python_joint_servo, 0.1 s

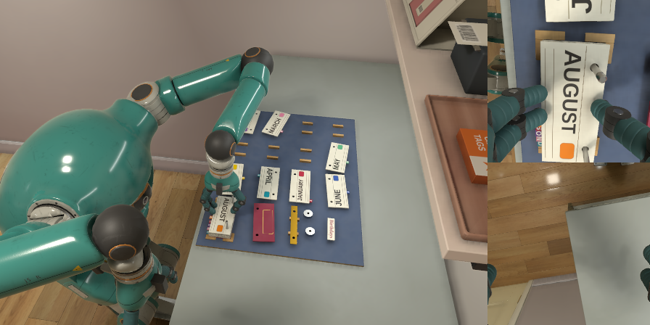R joints 46 134 9 106 137 -99 -59, 371 -345 1073, 0 0 -100, 0 100 0, 126, tips 0 -75 146, 12 74 147, -12 74 147. L joints 132 59 -84 129 -75 80 105, 362 67 863, -1 0 -100, 99 12 -1, 38, tips 0 29 145, 12 -27 147, -12 -27 147. Torso joints 337. Base. Camera 615 -610 1754, -19 68 -70, 96 27 0
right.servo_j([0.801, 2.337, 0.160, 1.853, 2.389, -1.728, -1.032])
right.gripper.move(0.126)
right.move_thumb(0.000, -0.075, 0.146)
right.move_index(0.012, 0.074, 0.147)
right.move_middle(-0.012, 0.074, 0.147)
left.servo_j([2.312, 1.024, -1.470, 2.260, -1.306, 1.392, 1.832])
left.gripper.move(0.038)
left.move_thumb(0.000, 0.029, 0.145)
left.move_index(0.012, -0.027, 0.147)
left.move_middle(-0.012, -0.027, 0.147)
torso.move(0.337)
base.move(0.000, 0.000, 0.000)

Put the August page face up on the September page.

left.servo_j([2.306, 1.023, -1.474, 2.263, -1.317, 1.387, 1.835])
left.gripper.move(0.024)
left.move_thumb(0.000, 0.014, 0.142)
left.move_index(0.012, -0.016, 0.144)
left.move_middle(-0.012, -0.017, 0.144)
